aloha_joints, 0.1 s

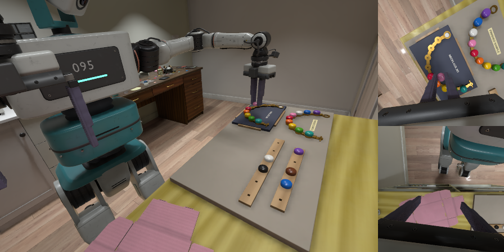R joints 108 41 -76 126 -63 102 -91, 305 -139 1053, 0 0 -100, 0 100 0, 128. L joints 70 102 -73 92 -86 87 69, 302 614 904, 0 0 -100, 98 -20 0, 23. Torso joints 334. Base. Camera 666 -126 1221, -67 58 -47, 69 71 -10
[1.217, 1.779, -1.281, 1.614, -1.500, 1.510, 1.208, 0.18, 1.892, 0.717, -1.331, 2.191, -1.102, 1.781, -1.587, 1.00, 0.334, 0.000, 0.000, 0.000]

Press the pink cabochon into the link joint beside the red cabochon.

[1.200, 1.841, -1.315, 1.574, -1.476, 1.471, 1.105, 0.00, 1.892, 0.717, -1.332, 2.191, -1.103, 1.781, -1.587, 1.00, 0.334, 0.000, 0.000, 0.000]
